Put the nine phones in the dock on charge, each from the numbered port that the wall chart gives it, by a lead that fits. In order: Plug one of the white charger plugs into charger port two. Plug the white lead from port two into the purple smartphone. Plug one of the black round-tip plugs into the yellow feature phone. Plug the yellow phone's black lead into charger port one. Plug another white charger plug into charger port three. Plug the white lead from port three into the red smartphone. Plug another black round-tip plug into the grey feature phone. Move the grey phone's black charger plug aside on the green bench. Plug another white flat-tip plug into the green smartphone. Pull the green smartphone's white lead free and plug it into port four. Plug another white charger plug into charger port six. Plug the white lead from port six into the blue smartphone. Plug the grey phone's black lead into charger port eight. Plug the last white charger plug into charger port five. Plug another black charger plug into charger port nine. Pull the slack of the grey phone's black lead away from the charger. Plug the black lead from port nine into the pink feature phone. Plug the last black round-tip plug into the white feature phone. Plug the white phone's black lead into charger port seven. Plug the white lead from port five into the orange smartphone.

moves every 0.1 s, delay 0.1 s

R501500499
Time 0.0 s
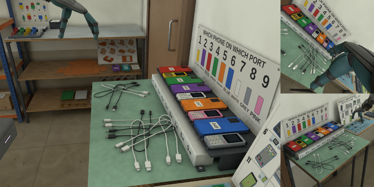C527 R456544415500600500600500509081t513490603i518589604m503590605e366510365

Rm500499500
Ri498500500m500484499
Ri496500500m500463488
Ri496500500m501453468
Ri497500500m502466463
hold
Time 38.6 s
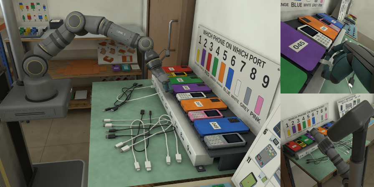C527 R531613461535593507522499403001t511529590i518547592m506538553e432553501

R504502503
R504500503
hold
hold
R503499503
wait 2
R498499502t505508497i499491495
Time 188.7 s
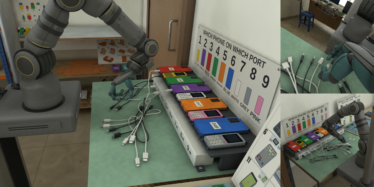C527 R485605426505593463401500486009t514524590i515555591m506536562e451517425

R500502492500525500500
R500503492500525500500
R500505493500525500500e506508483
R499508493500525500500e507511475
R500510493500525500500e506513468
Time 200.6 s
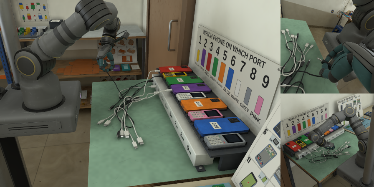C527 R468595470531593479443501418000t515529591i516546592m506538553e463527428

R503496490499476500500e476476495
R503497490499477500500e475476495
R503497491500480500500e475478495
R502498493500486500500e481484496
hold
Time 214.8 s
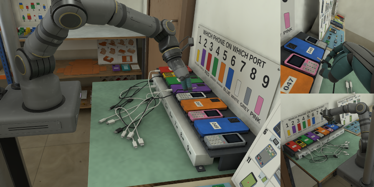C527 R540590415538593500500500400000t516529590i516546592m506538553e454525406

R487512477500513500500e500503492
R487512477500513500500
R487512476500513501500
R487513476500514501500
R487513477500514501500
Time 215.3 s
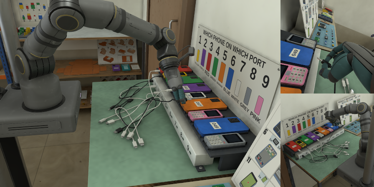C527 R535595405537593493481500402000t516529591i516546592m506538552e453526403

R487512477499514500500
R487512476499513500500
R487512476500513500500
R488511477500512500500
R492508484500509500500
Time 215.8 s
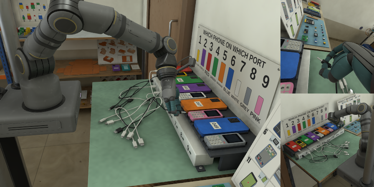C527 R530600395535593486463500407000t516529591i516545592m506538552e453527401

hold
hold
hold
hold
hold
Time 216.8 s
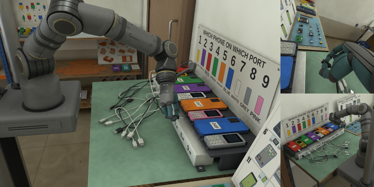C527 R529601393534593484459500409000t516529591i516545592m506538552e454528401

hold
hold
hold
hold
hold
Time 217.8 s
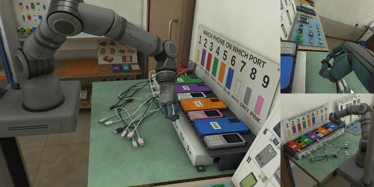C527 R529601393534593484459500409000t516529591i516545592m506538552e454528401

R501505482500498500500
R501507475
R502507472500497500500
R502507472500497500500
R502507472500497500500
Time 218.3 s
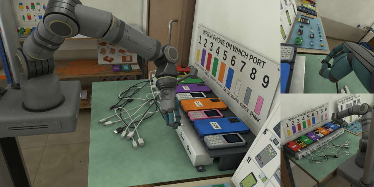C527 R529604384535593485462500408000t516529591i516545592m506538552e452528398

R501508472500497500500
R502507472500497500500
R502507472500497500500e495507488
R502507474500497500500
R501505481
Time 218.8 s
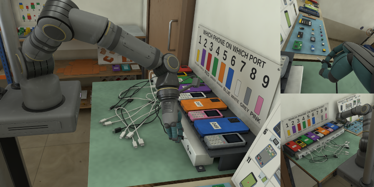C527 R530607373535593487466500406000t516529591i516545592m506538552e451531393

hold
hold
hold
hold
hold
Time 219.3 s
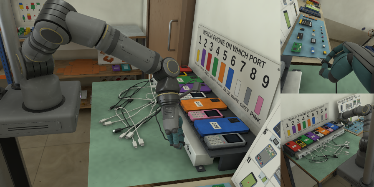C527 R530607370535593487467500406000t516529591i516545592m506538552e450531392

hold
hold
R501500501
hold
hold
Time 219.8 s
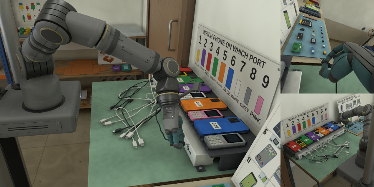C527 R530607371535593487467500406000t516529591i516545592m506538552e450531392

hold
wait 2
R502501502500494500500
R504503503500488499500
R506505505500482499500
R507506505501478499500
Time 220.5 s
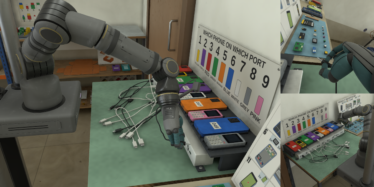C527 R531608371536593490474500404000t516529591i516545592m506538552e449530392

R508507506501476500500
R509507506501476500500
R509507506501476500500t500506498i500494497
R509506505501476499500
R508506505501478499500
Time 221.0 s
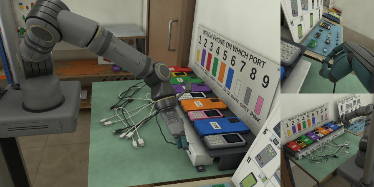C527 R534611374538593503506501400000t516529591i516545592m506538552e445529390

R507505504501481499500t500507497i501493496e492503491
R505503503500487500500t500506497i501494496e495503493
Rt500505498i501495497
hold
hold
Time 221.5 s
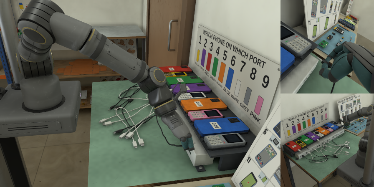C527 R537613376536592512527501404000t516529591i516545592m506538552e443530387

hold
hold
hold
hold
hold
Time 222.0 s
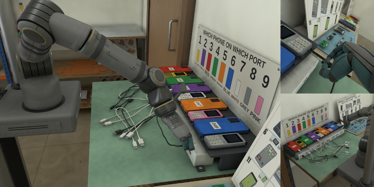C527 R537613376536592512527501404000t516529591i516545592m506538552e443530387

hold
hold
hold
hold
hold
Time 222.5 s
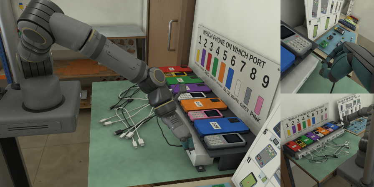C527 R537613376536592512527501404000t516529591i516545592m506538552e443530387

hold
hold
R507500501500502501500
R513500502500503503500
R518500503500504504500
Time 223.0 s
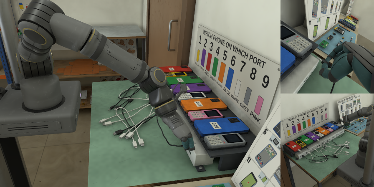C527 R538613376536593511526502403000t516529591i516545592m506538552e445531388

R519499504500504505500
R516499504499504504500
R512499503
R509500502
R507500501
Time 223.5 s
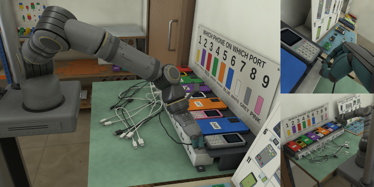C527 R544613377531595509521502402000t516529591i516545592m506538552e451535389

R505500501
hold
hold
hold
hold
R502499501t500507497i502493496
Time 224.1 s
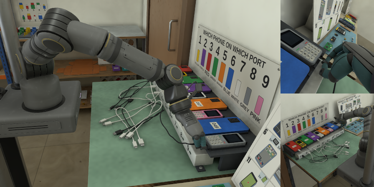C527 R545613377532594509521502402000t515529591i516546592m506538552e452536390

hold
R504499501t500508496i501492495
R506500502t500509495i500490493
R507500503t501511494i501489492
R507500503t502512493i502488491
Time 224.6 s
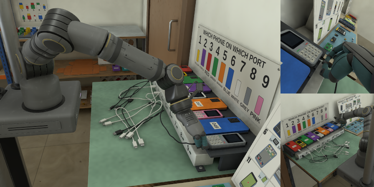C527 R546612377532594509521502402000t514530591i516546592m506538552e453536390

R507500503t503514492i503486490
R507499502t503515491
R508500502
R508500502
hold
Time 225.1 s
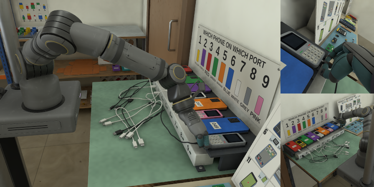C527 R548612378532594509521502402000t514530590i516546592m506538552e454537390

hold
hold
R504501502
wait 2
Rt504514492i503487491
R504501503t504513493
Rt504512493i503488492
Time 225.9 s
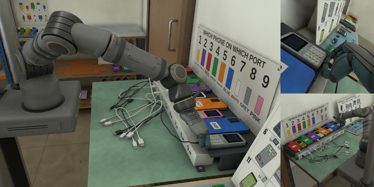C527 R548612378532594509521502402000t514530591i516545592m506538552e454538391

Rt503512494
R502501501i503489493
R500500501t503511494
R499500500
R497500500
Ri502490493
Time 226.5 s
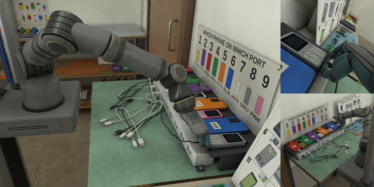C527 R548612378532594509521502402000t515530591i516545592m506538552e454537390

Rt502509495i502491495
Rt501506497i501494497
Rt500505498i500495498
Ri501495497
hold
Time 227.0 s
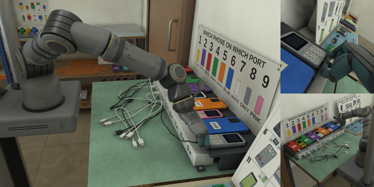C527 R548612378532594509521502402000t515530591i516546592m506538552e453537390

hold
hold
R499500500
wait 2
R500500500t500506497i501494496
Rt500505497i501495497
Rt500502499i500498499
Rt500499500i500501500
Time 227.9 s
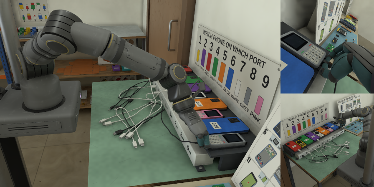C527 R548612378531595509521502402000t515529590i516546592m506538552e453537390

Rt500499500
Rt500498500i500502500
Rt500497500i500502500
Rt500495500i499507499m500500502
Rt500497500i499506499m500499505
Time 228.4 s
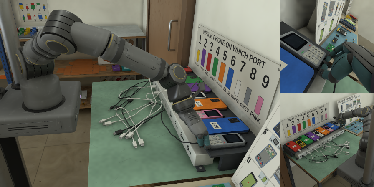C527 R547612378532594509521502402006t515526591i515550592m506538553e453537390

Rt499500500i499504500m500498506
Ri500501500m500499506
Rm499500505
R496500500
R492501499500501498500
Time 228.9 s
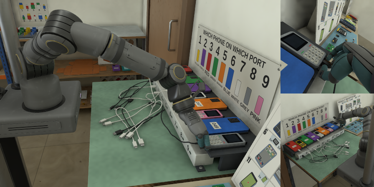C527 R547612378532594509521502402007t514525591i515554591m505536561e453537390

R488501498500502497500
R485502498499502496500t500502500i500497500m500500501
R486501499499502497500t500504500i500495500
R487502499499501497500
R491501500500501498500i500495500
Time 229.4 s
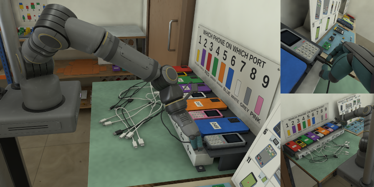C527 R542613377536593507519500402002t514528591i515550592m505536562e449533390

Rt500502500i500495500
Rt500502500i501495500
Rt500503500i501495500
R500500499t500504500i501495499
R502500498t500504500i500499500
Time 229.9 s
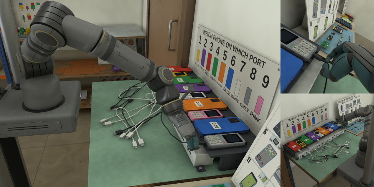C527 R541613377537593507518500402000t514531591i516545593m505536562e449532390

Rt501505499i500500499
R503499499t501503498i501496498
R504498501t501505497i501493496m500500498
R506498502t501505497i501492496m500500497
R508498502t501506497
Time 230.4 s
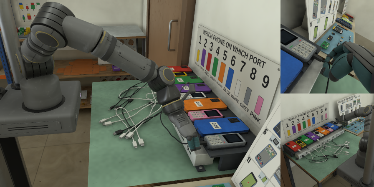C527 R542613377537593507518500402000t514533591i516544592m505536561e449533390

R509499501t501507496i501492495m500500497
R510499502t502508496i502491495
R511500503t503509495i500490494m500500497
R510500504t504510495i499491494
Ri502489493m500500497
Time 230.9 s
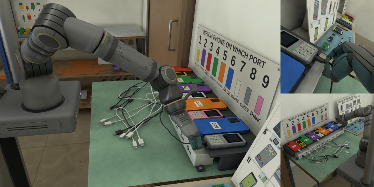C527 R543613377537593507518500402000t510533589i516543591m505536557e450534390

R505500503t506510495e500503498
R501500502m500500498
R499500502m500501498
R498501502
hold
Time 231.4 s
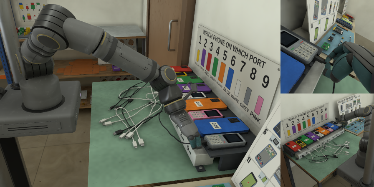C527 R542613377537593507518500402000t510534589i516542591m505537553e449533389

hold
Rt505510495
hold
hold
hold
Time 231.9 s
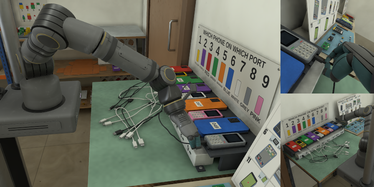C527 R542613377537593507518500402000t511534589i516542591m505537553e449533389

hold
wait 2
Rt505509496i502491494
Rt504502499i500499498m500500502
R500500501t504492501i499510500m500499504
Rt503486502i498516500m500499505
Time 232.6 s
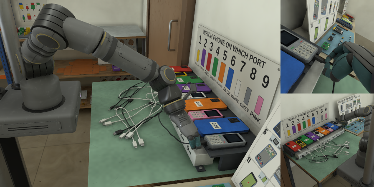C527 R542613377537593507518500402000t512532589i516545591m505537555e449533389

Rt503486503i498516501m500500504
Ri499509501
Rt500497500m500500504
Rm500500504
Ri500499500
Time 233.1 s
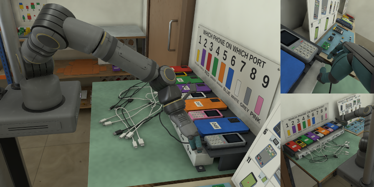C527 R542613377537593507518500402016t514519591i514560592m505536561e449533389

hold
R498497501500501500500
R492488503500504500500
R485482506500508500500
R479484511500515500500
R476491517500520500500
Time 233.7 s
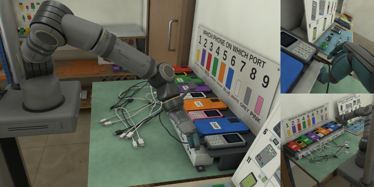C527 R539609378537593505513500401016t514520591i514559592m505537562e447529391

R476497520500524500500
R475499521500525501500
R475500521500526501500
R475501522500526501500
R475501522500526501500e511502509
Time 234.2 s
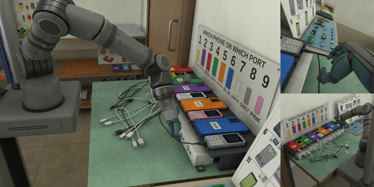C527 R529608385537593493480501402016t514519591i514559592m505537562e449527397

R475501522500526501500e511503508
R475501522500526501500e511504507
R475501522500526501500
R475501522500526501500
R475501521500526501500
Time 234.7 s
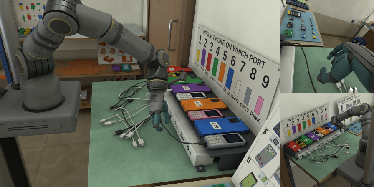C527 R519608394532593480446501416016t514520591i514559592m505537562e453527400

R475501521500526500500
R476501521500526500500
R476501521500526501500
R476501522500526501500
R475501521500526501500
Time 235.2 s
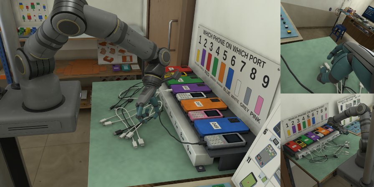C527 R508609402523593470420501440016t514520591i514559592m505537562e456529403

R475501521500526501500
R476501521500526501500
R476501521500526501500e502503499
R476501521500526500500e500502498
R475500520500526500500e498501497
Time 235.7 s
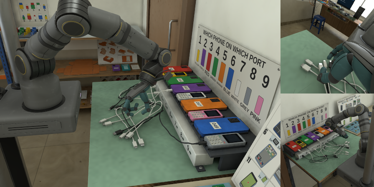C527 R497609411510593464404500473016t514520591i514559592m505537562e457529404

R476500520501525500500
R476502520501525501500
R476508517501525501500
R477515512500523501500
R483524503500516500500
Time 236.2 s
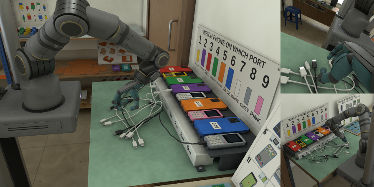C527 R488610418498593463400500505016t514520591i514559592m505537562e456529403

R489527496500509500500
R495521494
hold
hold
R500501499
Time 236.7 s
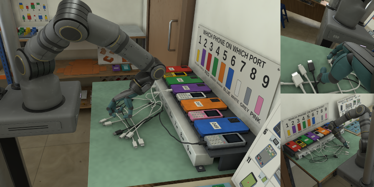C527 R483619418493593463402500520016t514520591i514559592m505537562e457532401

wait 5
R501499500
hold
hold
hold
R500502498500506500500
R501504497500512500500
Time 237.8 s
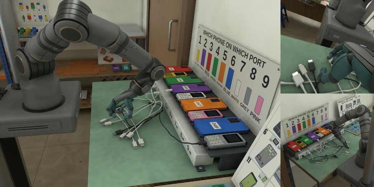C527 R483619418493593463402500521016t514520591i514559592m505537562e457532401

R501506495500518500500
R501507494500521500500
R501507494500523500500
R501507494500524500500e496508485
R501507493500524500500e495511481
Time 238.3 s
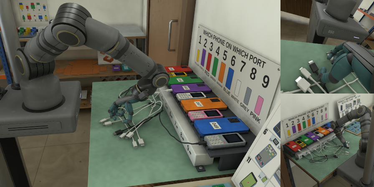C527 R483622416482593467412500548016t514520591i514559592m505537562e457534397

R500508493501524500500e493513478
R501508493501524500500e490515476
R501507494500523500500e489516476
R501507494500522500500e488516476
R500507495500519500500e488516478
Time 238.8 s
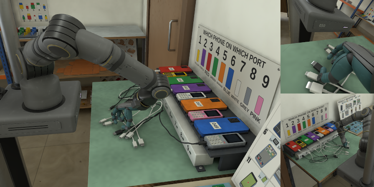C527 R483625413472593475432500574016t514520591i514559592m505537562e453540388

R500510497500515500500e491516482
R499513499500510500500e494516486
R497511503500506500500e496512490
R495508507500505500500e495508492
R493505510500505500500e495504494
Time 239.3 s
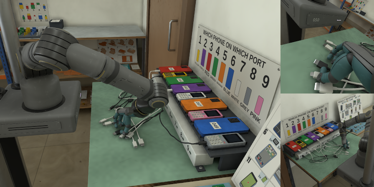C527 R482628413469593479445500583016t515519590i514559592m505537562e451546382

R493505510500505500500
R494504508t498501500
R497503504501502500500
hold
Rt498504500i500497500
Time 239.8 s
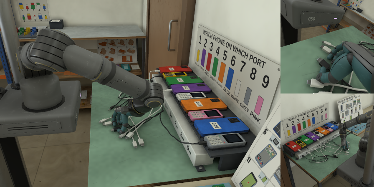C527 R480629416468593480449501586016t515519591i514559592m505537562e449546381

Rt499505500i501495500
Rt499505500i500495500
Rt499504500i501495500
Ri501495500
Rt499502500i501495500
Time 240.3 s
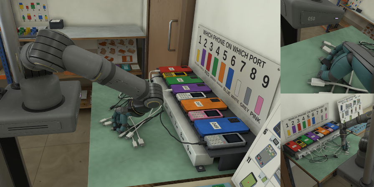C527 R480630416468593481449500586007t515525591i515552592m505537562e449546381

Rt499499499i500499499
Rt499501498i500497498m500500497
hold
Rt500504499i500496499
Rt500502500i500498500m500500497
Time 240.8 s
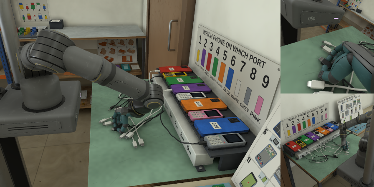C527 R480630416468593481449500586006t515525590i515551591m505537560e449546381

hold
Rm500500498
Rt501501499
hold
R498500497500497500500t501503499i501496498
